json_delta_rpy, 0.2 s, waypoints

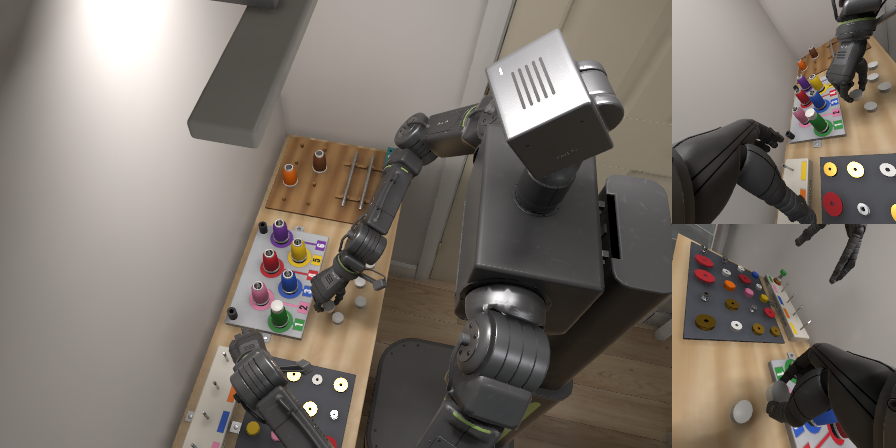R 362 -5 80, 0 -1 -100, 76 65 -1, 14, tips 13 21 104, 12 57 105, 5 37 55, -8 34 50, -18 34 45. L 452 189 196, 0 0 -100, -57 82 0, 81, tips 13 10 103, 18 -89 104, 3 -89 105, -11 -90 102, -24 -88 86. Base. Camera 236 504 1201, 12 -54 -83, -98 -21 0

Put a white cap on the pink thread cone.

{"right": {"position": {"x": 61.3, "y": -3.7, "z": 19.4}, "rotation": {"roll": 0.1, "pitch": -0.1, "yaw": 0.0}, "grip": 0.00, "thumb": {"thumb_x": 0.1, "thumb_y": 5.2, "thumb_z": -1.1}, "index": {"index_x": 0.6, "index_y": -5.0, "index_z": -1.1}, "middle": {"middle_x": -0.1, "middle_y": 0.0, "middle_z": -0.2}, "ring": {"ring_x": -0.1, "ring_y": 0.4, "ring_z": -0.3}, "little": {"little_x": 0.3, "little_y": 0.9, "little_z": 0.2}}, "left": {"position": {"x": -0.2, "y": 0.1, "z": 0.1}}}
